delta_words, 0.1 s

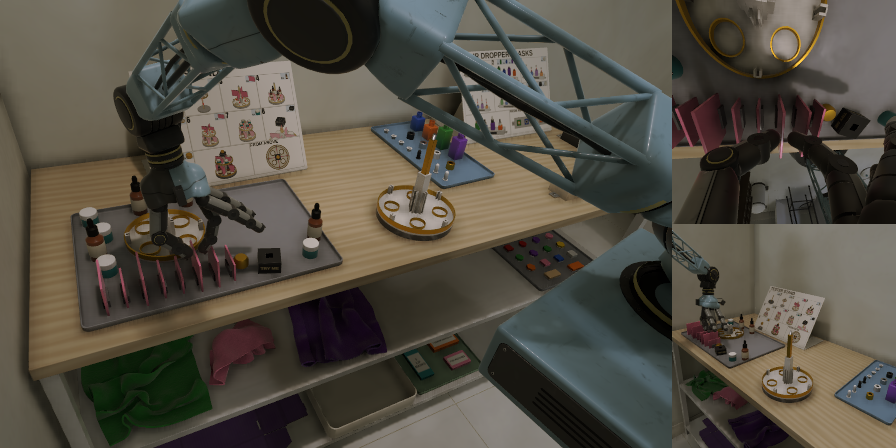R -214 596 688, 20 98 -8, 88 -14 46, 9, tips 0 -17 176, 30 125 156, 0 15 178, -30 125 157. Camera 684, 6 60 80, 99 -10 0

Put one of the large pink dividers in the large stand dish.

R left 1 down 8 near 1 tipaway 0t500499500i500500500m500500500r500500500
